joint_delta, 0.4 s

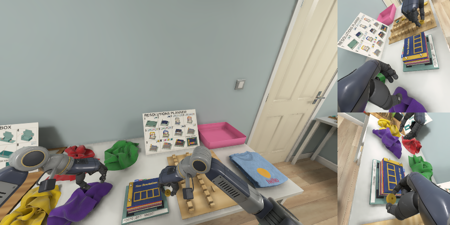R joints 47 54 -69 113 67 -84 -9, 418 -79 108, -1 0 -100, 48 88 -1, 11, tips 15 29 124, 15 66 125, 7 44 64, -10 42 58, -22 41 52. L joints 59 71 -66 94 90 -82 -31, 491 218 154, 0 0 -100, -50 87 0, 34, tips 15 -22 124, 24 -71 126, 6 -71 125, -10 -40 66, -21 -39 60. Torso joints 480. Base. Head -12 24. Camera 124 -19 615, 89 -19 -41, -21 -98 0

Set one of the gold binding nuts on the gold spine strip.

R262556508381457561574489t501506499i501494499m500500500r500500500l501499501 L501500500501500500500499t500500500i500500500m500500500r500500500l500500500 B500500500 E500500
